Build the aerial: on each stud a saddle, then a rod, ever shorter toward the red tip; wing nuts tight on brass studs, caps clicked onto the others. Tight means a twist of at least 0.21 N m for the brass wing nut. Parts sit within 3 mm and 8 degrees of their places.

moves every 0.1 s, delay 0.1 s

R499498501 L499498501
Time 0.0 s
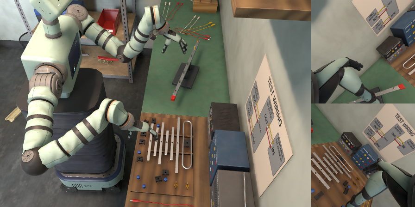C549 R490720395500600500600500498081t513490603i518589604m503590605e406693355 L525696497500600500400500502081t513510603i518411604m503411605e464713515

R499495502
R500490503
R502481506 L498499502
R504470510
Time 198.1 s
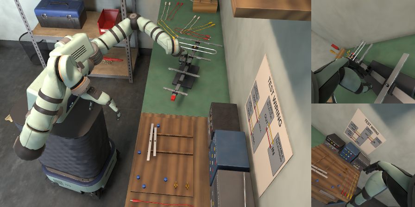C549 R461674389500600500595500469081t513490603i518589604m503590605e401684363 L541754539503600501437503422021t513478605i517444606m504444605e475706576

L484499450500512501500
L484498450500512501500
L483498450499512501500
L483498450499512500500
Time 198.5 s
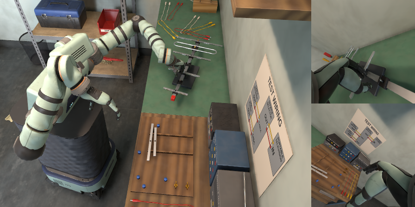C549 R461674389500600500595500469081t513490603i518589604m503590605e401684363 L535754519502600501425502433021t513478605i517444606m504444605e479705569

L483498450499512500500
L483499451500512501500
L484499451500512501500
L484499451499512501500
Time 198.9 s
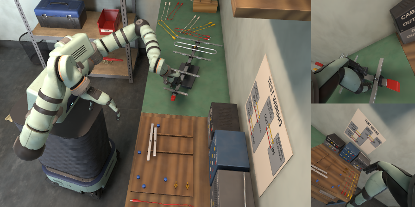C549 R461674389500600500595500469081t513490603i518589604m503590605e401684363 L527754497502600500414502448021t513478605i517444606m504444605e484703557

L484500451499511500500
L484504452500511500500
L483508452500512500500
L483511452499512500500
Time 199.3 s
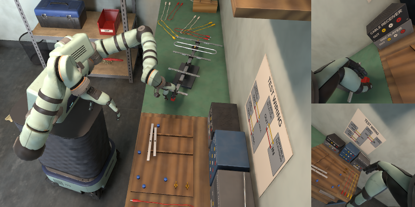C549 R461674389500600500595500469081t513490603i518589604m503590605e401684363 L520755475501600501407501464021t513478605i517444606m504444605e488703541

L484511453499512500500
L484511453499512501500
L485511453499512501500
L485512453499512500500
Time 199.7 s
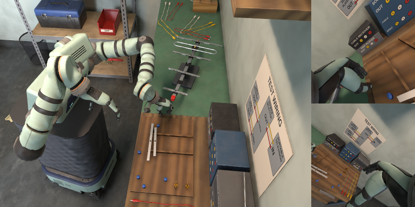C549 R461674389500600500595500469081t513490603i518589604m503590605e401684363 L513761454500600501402500481021t513478605i517444606m504444605e489707524

L484512454499511500500
L485511458499510500500
L488511464499509500500
L492510475499507499500
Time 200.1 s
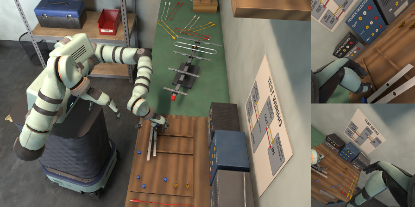C549 R461674389500600500595500469081t513490603i518589604m503590605e401684363 L506767433499600501400499498021t513478605i517444606m504444605e486714507

L495508486499504499500
L498503495499502500500
L499500500
hold
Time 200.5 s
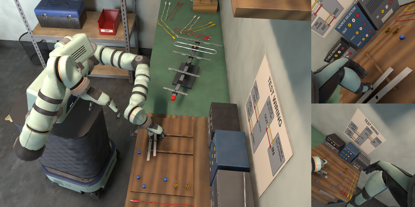C549 R461674389500600500595500469081t513490603i518589604m503590605e401684364 L504770425499600501400499505021t513478605i517444606m504444605e484718501

hold
hold
hold
L500498502
L500498503
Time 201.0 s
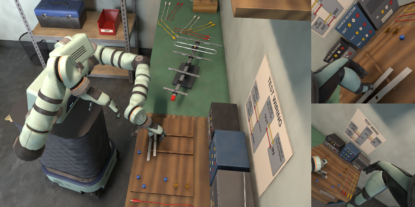C549 R461674389500600500595500469081t513490603i518589604m503590605e401684363 L504770425499600500400499505021t513478605i517444606m504444605e484718501

hold
hold
hold
L499500497
L498503493500499499500
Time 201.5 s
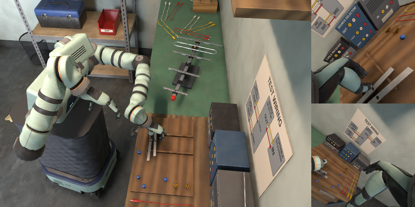C549 R461674389500600500595500469081t513490603i518589604m503590605e401684363 L504770425499600500400499505021t513478605i517444606m504444605e484718502

L498508492500498499500
L498512492
L498514496
L499513500
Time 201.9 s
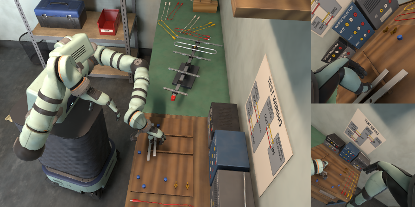C549 R461674389500600500595500469081t513490603i518589604m503590605e401684363 L504775422500600501400500503021t513478605i517444606m504444605e482721497

L499509501
L499504501
L499502501
L499501502
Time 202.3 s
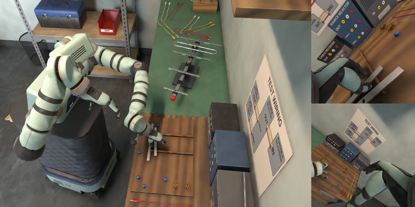C549 R461674389500600500595500469081t513490603i518589604m503590605e401684364 L504779421500600500400500504021t513478605i517444606m504444605e482724497

hold
hold
hold
Lt500495500i500506500m500505500
hold
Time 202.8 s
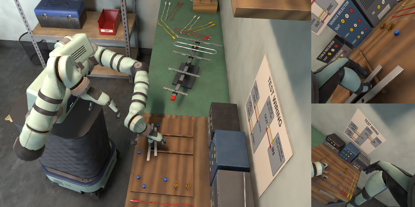C549 R461674389500600500595500469081t513490603i518589604m503590605e401684364 L504780421500600500400500504021t513477605i517444606m504444605e482724497

Lt500495500i500507500m500505500
Lt500495500i500507500m500505500
Lt500499500i500502500m500505500
Lt500500499i500501499m500505500
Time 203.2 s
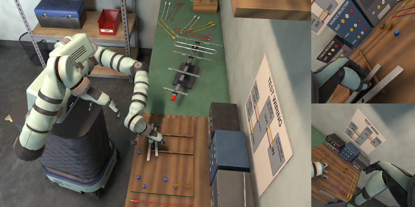C549 R461674389500600500595500469081t513490603i518589604m503590605e401684364 L504780421500600500400500504010t513473605i517451607m504451605e482724497

Lt500498499i500502499m500501500
Lt501489497i500509497m500501498
Lt501481494i499514495m500503497
Lt502477492i499516494m500506497
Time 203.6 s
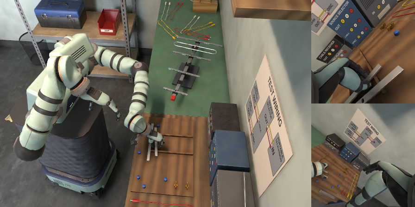C549 R461674389500600500595500469081t513490603i518589604m503590605e401684364 L504780421500600500400500504008t513473605i518453606m504452605e482724497

hold
hold
Lm501507497
Li498516493
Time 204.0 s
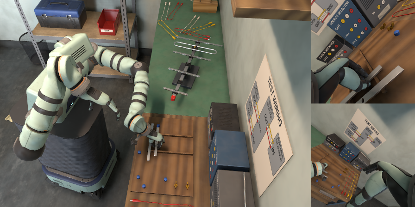C549 R461674389500600500595500469081t513490603i518589604m503590605e401684364 L504780421500600500400500504007t512471605i518453606m503451605e482724497

hold
hold
L500495503500499500500
L502490507500497500500
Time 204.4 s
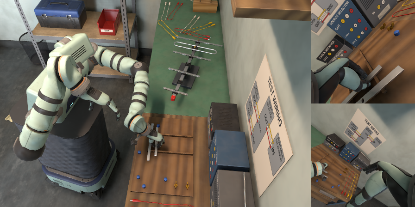C549 R461674389500600500595500469081t513490603i518589604m503590605e401684364 L504780421500600500400500503007t512472605i516453606m504452605e482724497

L506483517500494500500
L510478527500491500500
L514476537500487500500
L517476544500484500500
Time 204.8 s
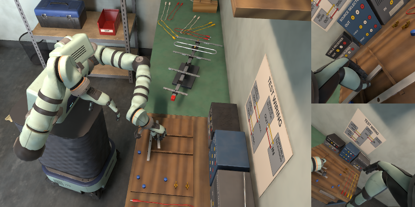C549 R461674389500600500595500469081t513490603i518589604m503590605e401684364 L507773430500600500400500492007t512472605i516453606m504452605e485719502

L519477546500483500500
L519476547501483500500
L519476547501482500500
L519477547501482500500e501484527
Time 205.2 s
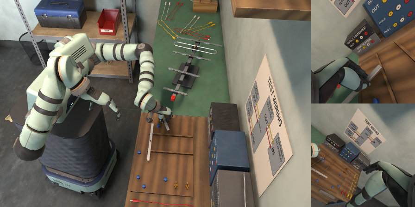C549 R461674389500600500595500469081t513490603i518589604m503590605e401684363 L516763449501600500405501468007t512472605i516453606m504452605e488710515

L519479548501482499500e501489528
L519482549501482499500t504479492e500490526
L520488550501482500500
L521494550501482500500
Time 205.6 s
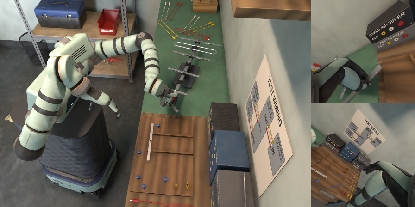C549 R461674389500600500595500469081t513490603i518589604m503590605e401684363 L525755470501600500417501444007t513472605i516453606m504452605e488703528

L521497551501481500500
L520497551501481500500
L520498550501481500500
L520499549501482499500
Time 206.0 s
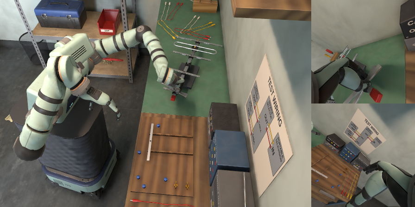C549 R461674389500600500595500469081t513490603i518589604m503590605e401684363 L534755492501600501437502423007t513472605i516453606m504452605e487700539

L518499545501484499500
L514499538501486500500
L510501527501489500500
L506503517501494499500
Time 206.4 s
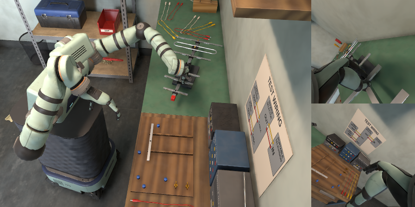C549 R461674389500600500595500469081t513490603i518589604m503590605e401684363 L542755510500600502456502410007t513472605i516453606m504452605e486700547

L502502508
L500499502500499500500
hold
hold
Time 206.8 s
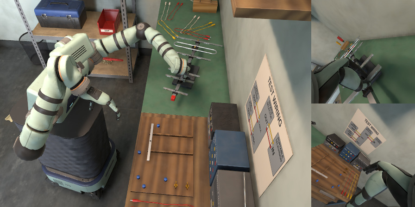C549 R461674389500600500595500469081t513490603i518589604m503590605e401684363 L544756513501600503460503408007t513472605i516453606m504452605e486701548

hold
hold
L498498500
hold
L498498500
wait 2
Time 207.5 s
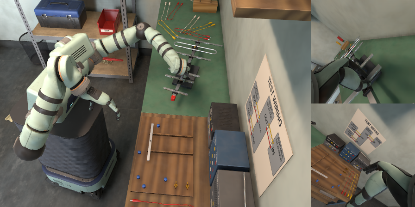C549 R461674389500600500595500469081t513490603i518589604m503590605e401684363 L543756513501600503460503408007t513472605i516453606m504452605e486701547

L500500501500500499500
L501502501e502508500
L501502502t502478491
L500502502500499499500
L500501501
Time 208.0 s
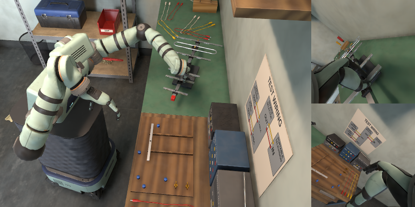C549 R461674389500600500595500469081t513490603i518589604m503590605e401684363 L544757513502600503460503408007t513472605i516453606m504452605e487703548

L499500501
L499500501
L499501501
L499502500
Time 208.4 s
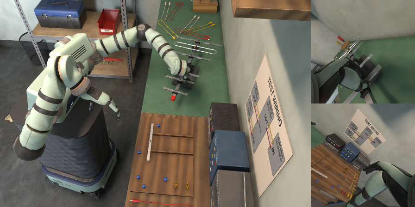C549 R461674389500600500595500469081t513490603i518589604m503590605e401684363 L544758513502600503461504408007t513472605i516453606m504452605e487703548

L498502500
hold
hold
hold
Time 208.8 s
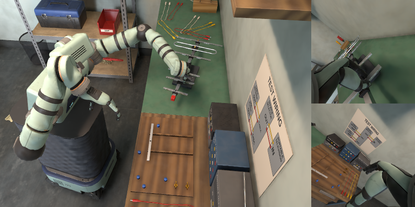C549 R461674389500600500595500469081t513490603i518589604m503590605e401684363 L544759513502600503461504408007t513472605i516453606m504452605e487703548

L499499500
L499500500
L499502501
L499502501
L499502501
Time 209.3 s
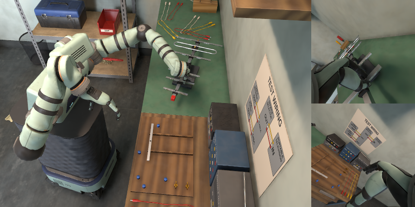C549 R461674389500600500595500469081t513490603i518589604m503590605e401684363 L544760513502600503461504408007t513472605i516453606m504452605e487704548

L499502500
hold
hold
hold
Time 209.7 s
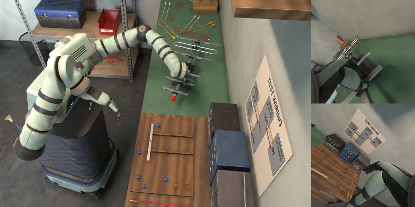C549 R461674389500600500595500469081t513490603i518589604m503590605e401684363 L544762513502600503461504408007t513472605i516453606m504452605e487705548

Lt501489496i501508497m500503498
Lt501500500i500501500m500501500
Lt500501500i499499500m500499500
Lt500501500i499498500m500498500
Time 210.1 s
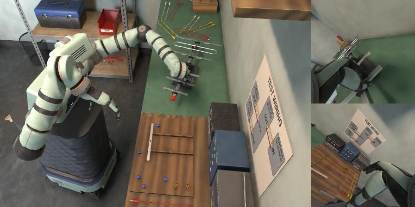C549 R461674389500600500595500469081t513490603i518589604m503590605e401684363 L544762513502600503461504408008t513473605i517452606m504452605e487705548

Lt500501500i500498500m500497500
Lt500502500i500497500m500497500
Lt500505499i500493499m500495500
Lt500503500i501494499
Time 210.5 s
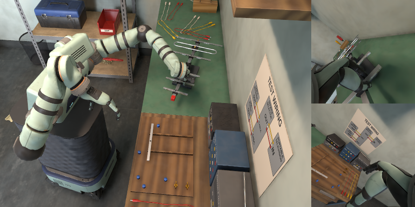C549 R461674389500600500595500469081t513490603i518589604m503590605e401684363 L544762513502600503461504408013t513475605i516449606m504449605e487705548

Lm500497500
Li501499500
L498498501t500499500i501500500
hold
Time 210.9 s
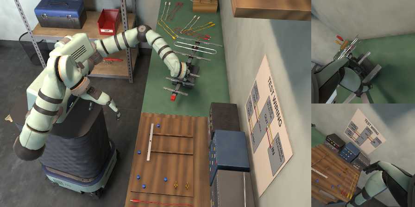C549 R461674389500600500595500469081t513490603i518589604m503590605e401684363 L544762513502600503461504408021t512478605i517444605m504445605e487705548

L498495499
L497491497500502500500
L493486490500505500500t500501500m499499500
L487483480499509501500
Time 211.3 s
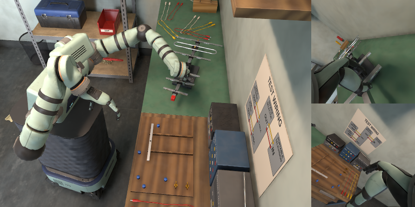C549 R461674389500600500595500469081t513490603i518589604m503590605e401684363 L544760512502600503460504409020t513477605i517444605m504445605e487704548

L481485472499513501500
L478491466500516500500
L476495462500518500500
L476497462499518501500
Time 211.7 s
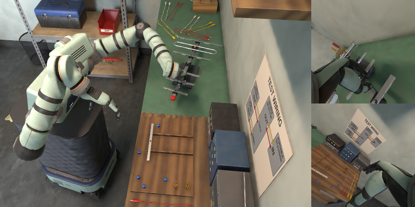C549 R461674389500600500595500469081t513490603i518589604m503590605e401684363 L537755501503600502443503418021t512478605i517444605m503444605e486700545

L476498462499518501500e503504486
L476499462499518501500e504506484
L476502462500518501500e504507482
L476506462500518501500e505511482
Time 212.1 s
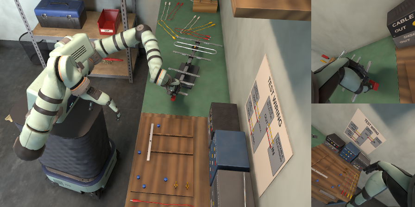C549 R461674389500600500595500469081t513490603i518589604m503590605e401684363 L525755481502600501421502439022t512478605i517444605m503444605e487700537

L476510463499518501500e505513481
L476512463499518501500
L476511462499518500500
L476511462499518500500
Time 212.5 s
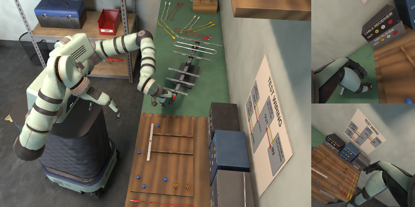C549 R461674389500600500595500469081t513490603i518589604m503590605e401684363 L516759466501600501408501460022t512478605i517444605m503444605e488703531

L477512463499518501500
L477512463499518501500
L477512463499518500500
L478512466500517500500e500523477
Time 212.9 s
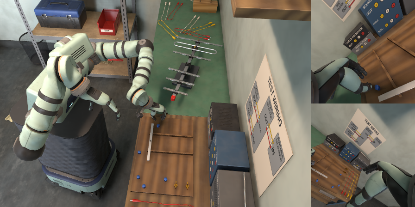C549 R461674389500600500595500469081t513490603i518589604m503590605e401684363 L505765449500600500401500487022t512478605i517444605m503444605e489709520

L482510473500514501500
L488509481499509501500
L493506490499505500500
hold
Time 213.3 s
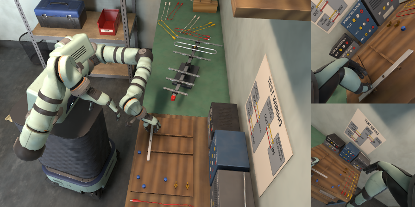C549 R461674389500600500595500469081t513490603i518589604m503590605e401684364 L498770436499600501400499508022t512478605i517444605m503444605e488716511

hold
hold
hold
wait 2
L500498502
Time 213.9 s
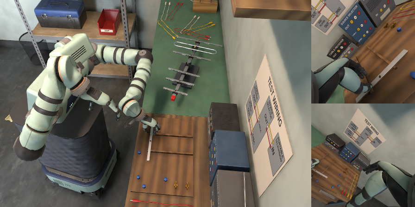C549 R461674389500600500595500469081t513490603i518589604m503590605e401684364 L497771435500600500400500509022t512478605i517444605m503444605e488717511

hold
hold
hold
L499501501
L498504501
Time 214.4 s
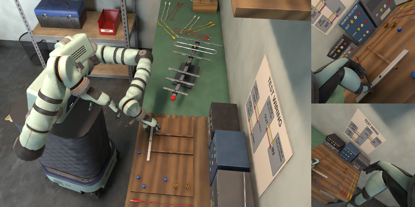C549 R461674389500600500595500469081t513490603i518589604m503590605e401684364 L497771436500600500400500509022t512478605i517444605m503444605e488717511

L498508501
L499512501
L500514501
L500514501
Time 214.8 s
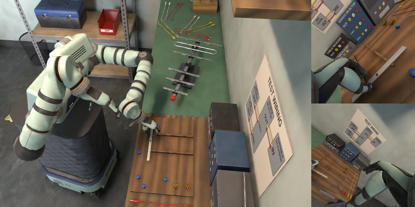C549 R461674389500600500595500469081t513490603i518589604m503590605e401684364 L497777435500600500400500509022t512478605i517444605m503444605e488721510

L499510501
L499505501
hold
L499499502
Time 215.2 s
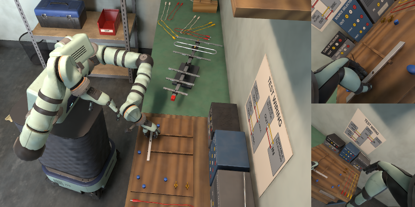C549 R461674389500600500595500469081t513490603i518589604m503590605e401684364 L497780435500600500400500509022t512478605i517444605m503444605e488723510

Lt500496500i500503500m500503500
L500499501t500494500i500505500m500505500
Lt500494500i500505500
L499499501t500494500i500505500m500505500
